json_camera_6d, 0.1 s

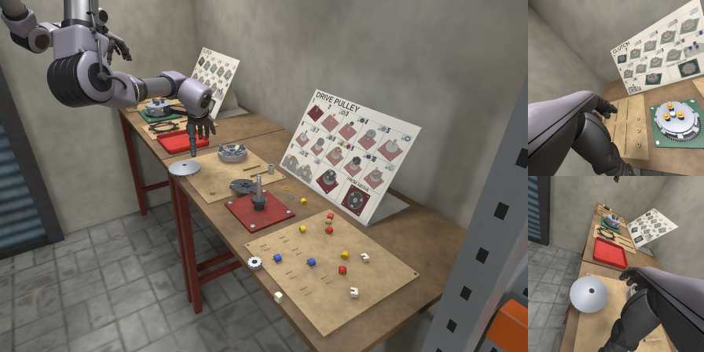R -222 -92 1109, -5 90 44, -10 -44 89, 96, tips 15 -31 111, 28 124 112, 5 126 113, -18 125 109, -43 116 92. L -674 -538 1589, 0 86 50, -46 44 -77, 96, tips 15 12 123, 26 -105 124, 5 -106 125, -16 -106 122, -40 -102 103. Base. Camera 594, 0 -87 -50
{"right": {"position": [-0.222, -0.092, 1.109], "rotation": [-0.994, -0.006, -0.111, -0.097, -0.445, 0.890], "gripper": 0.096, "thumb": [0.015, -0.031, 0.111], "index": [0.028, 0.124, 0.112], "middle": [0.005, 0.126, 0.113], "ring": [-0.018, 0.125, 0.109], "little": [-0.043, 0.116, 0.092]}, "left": {"position": [-0.674, -0.538, 1.589], "rotation": [0.886, 0.236, -0.399, -0.464, 0.443, -0.767], "gripper": 0.096, "thumb": [0.015, 0.012, 0.123], "index": [0.026, -0.105, 0.124], "middle": [0.005, -0.106, 0.125], "ring": [-0.016, -0.106, 0.122], "little": [-0.040, -0.102, 0.103]}, "base": [0.000, 0.000, 0.000]}

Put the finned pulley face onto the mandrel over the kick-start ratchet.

{"right": {"position": [-0.260, -0.091, 1.147], "rotation": [-0.894, 0.210, -0.395, -0.447, -0.407, 0.796], "gripper": 0.096, "thumb": [0.015, -0.032, 0.110], "index": [0.028, 0.124, 0.111], "middle": [0.005, 0.125, 0.112], "ring": [-0.018, 0.125, 0.109], "little": [-0.043, 0.119, 0.089]}, "left": {"position": [-0.674, -0.538, 1.589], "rotation": [0.885, 0.236, -0.401, -0.465, 0.442, -0.767], "gripper": 0.096, "thumb": [0.015, 0.012, 0.123], "index": [0.026, -0.105, 0.124], "middle": [0.005, -0.106, 0.125], "ring": [-0.016, -0.106, 0.122], "little": [-0.040, -0.102, 0.103]}, "base": [0.000, 0.000, 0.000]}
